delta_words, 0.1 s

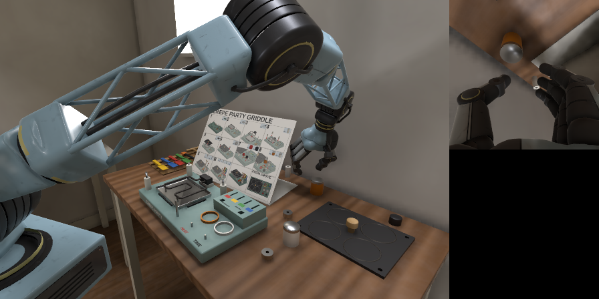R 296 388 876, -8 92 39, -100 -9 2, 54, tips 0 -40 176, 30 38 178, 0 38 178, -30 38 178. Base. Camera 484, -1 34 94, 100 3 0

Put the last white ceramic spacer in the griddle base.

R left 3 down 6 away 21 tipnear 1 cw 8 tipleft 3t500500500i500499500m500500500r500500501 B500500500
